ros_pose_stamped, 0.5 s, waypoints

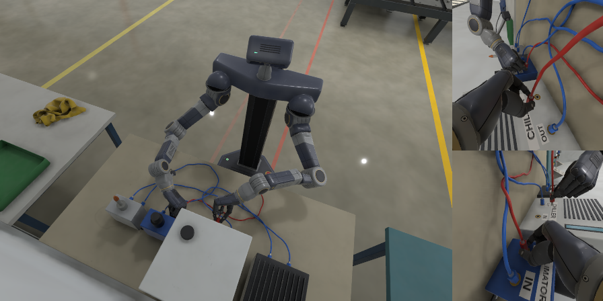R 704 -153 60, 71 4 -70, -6 100 0, 0, tips 22 37 124, 16 59 125, 7 45 63, -10 43 56, -22 42 50. L 644 31 106, 74 0 -67, 0 100 0, 4, tips 16 -33 124, 16 -59 126, 7 -45 62, -10 -43 55, -22 -42 51. Base. Camera 945 148 1058, -55 -19 -81, -37 93 4
right_pose: {position: {x: 0.7037, y: -0.1527, z: 0.0601}, orientation: {x: -0.028, y: 0.923, z: 0.011, w: 0.384}}
right_gripper: {position: 0.0002}
right_thumb: {thumb_x: 0.0218, thumb_y: 0.0371, thumb_z: 0.1236}
right_index: {index_x: 0.0157, index_y: 0.0592, index_z: 0.1252}
right_middle: {middle_x: 0.0070, middle_y: 0.0454, middle_z: 0.0626}
right_ring: {ring_x: -0.0101, ring_y: 0.0431, ring_z: 0.0558}
right_little: {little_x: -0.0219, little_y: 0.0417, little_z: 0.0504}
left_pose: {position: {x: 0.6440, y: 0.0312, z: 0.1064}, orientation: {x: 0.000, y: 0.914, z: -0.001, w: 0.406}}
left_gripper: {position: 0.0041}
left_thumb: {thumb_x: 0.0158, thumb_y: -0.0331, thumb_z: 0.1239}
left_index: {index_x: 0.0158, index_y: -0.0592, index_z: 0.1256}
left_middle: {middle_x: 0.0066, middle_y: -0.0454, middle_z: 0.0625}
left_ring: {ring_x: -0.0104, ring_y: -0.0428, ring_z: 0.0554}
left_little: {little_x: -0.0220, little_y: -0.0415, little_z: 0.0505}
base: {forward: 0.0000, left: 0.0000, turn_left: 0.000}

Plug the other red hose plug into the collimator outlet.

right_pose: {position: {x: 0.7003, y: -0.1490, z: 0.0589}, orientation: {x: -0.024, y: 0.922, z: 0.009, w: 0.387}}
right_gripper: {position: 0.0000}
right_thumb: {thumb_x: 0.0164, thumb_y: 0.0665, thumb_z: 0.1093}
right_index: {index_x: 0.0222, index_y: 0.0256, index_z: 0.1067}
right_middle: {middle_x: 0.0069, middle_y: 0.0446, middle_z: 0.0632}
right_ring: {ring_x: -0.0107, ring_y: 0.0425, ring_z: 0.0556}
right_little: {little_x: -0.0212, little_y: 0.0409, little_z: 0.0511}
left_pose: {position: {x: 0.6447, y: 0.0305, z: 0.1059}, orientation: {x: 0.001, y: 0.914, z: -0.001, w: 0.405}}
left_gripper: {position: 0.0000}
left_thumb: {thumb_x: 0.0165, thumb_y: -0.0461, thumb_z: 0.1199}
left_index: {index_x: 0.0182, index_y: -0.0466, index_z: 0.1215}
left_middle: {middle_x: 0.0065, middle_y: -0.0454, middle_z: 0.0625}
left_ring: {ring_x: -0.0105, ring_y: -0.0430, ring_z: 0.0550}
left_little: {little_x: -0.0216, little_y: -0.0415, little_z: 0.0506}
